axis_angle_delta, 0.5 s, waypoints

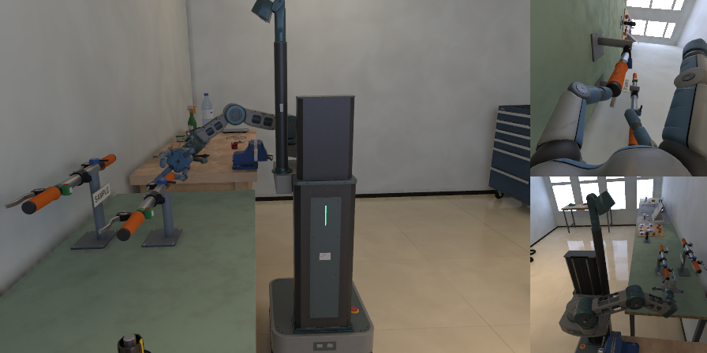R -245 602 146, -97 19 -14, 1 63 78, 38, tips 0 -28 158, 122 0 140, 0 29 158, -122 0 140. Base. Camera -1697 256 496, 97 -1 -26, -2 -100 -2

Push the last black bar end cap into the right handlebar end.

position: -3.2 0.6 0.7; gripper: 3.7; thumb: 0.0 0.0 0.0; index: 0.2 0.0 -0.2; middle: 0.0 0.0 0.0; ring: -0.2 0.0 -0.2
base: 0.0 0.0 -0.2
